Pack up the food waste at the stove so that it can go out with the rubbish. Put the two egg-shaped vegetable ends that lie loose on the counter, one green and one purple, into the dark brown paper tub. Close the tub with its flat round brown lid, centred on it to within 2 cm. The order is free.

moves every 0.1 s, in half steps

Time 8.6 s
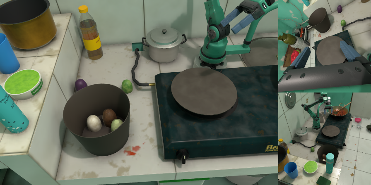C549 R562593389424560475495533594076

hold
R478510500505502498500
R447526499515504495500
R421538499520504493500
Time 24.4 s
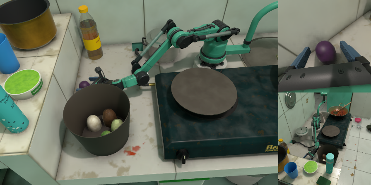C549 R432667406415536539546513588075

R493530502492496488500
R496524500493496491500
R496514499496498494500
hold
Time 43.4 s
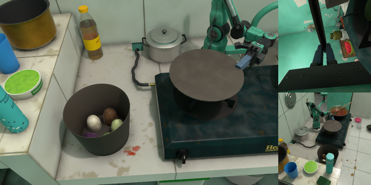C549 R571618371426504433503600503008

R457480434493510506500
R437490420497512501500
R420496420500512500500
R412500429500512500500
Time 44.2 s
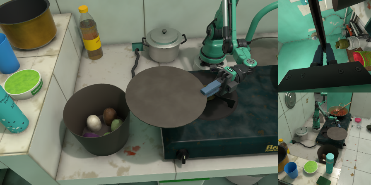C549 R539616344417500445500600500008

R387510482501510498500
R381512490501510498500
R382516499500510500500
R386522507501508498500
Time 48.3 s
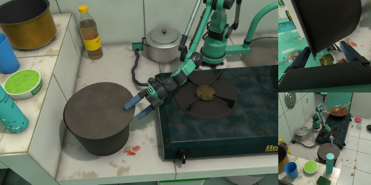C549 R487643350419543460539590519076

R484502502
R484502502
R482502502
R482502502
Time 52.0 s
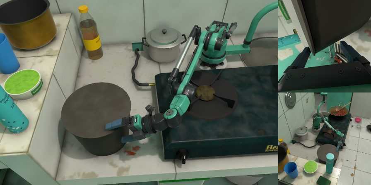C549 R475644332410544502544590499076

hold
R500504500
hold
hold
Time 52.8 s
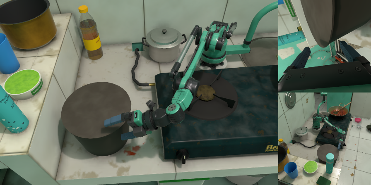C549 R476635329410544502544590499076

R505472487
hold
hold
hold
R523490502
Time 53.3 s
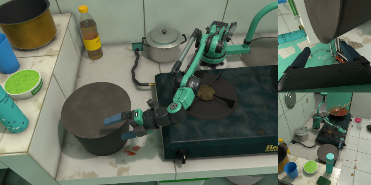C549 R476632328410544502544590499076

R545482507
R556478511
R554478510
R546480509
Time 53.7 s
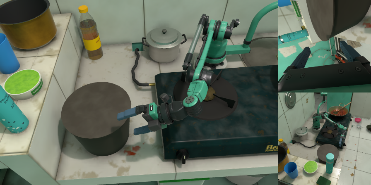C549 R487627330410544502544590499076

R534486507
R518494505
R504498500
hold
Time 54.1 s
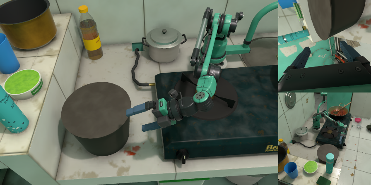C549 R492626331410544502544590499076

hold
hold
hold
hold
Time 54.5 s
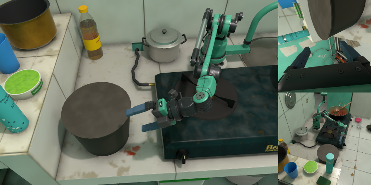C549 R492626330410544502544590499076

hold
hold
hold
hold
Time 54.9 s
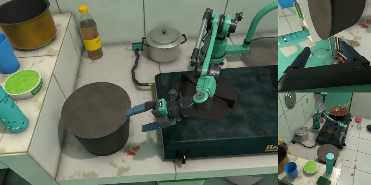C549 R492626330410544502544590499076

done
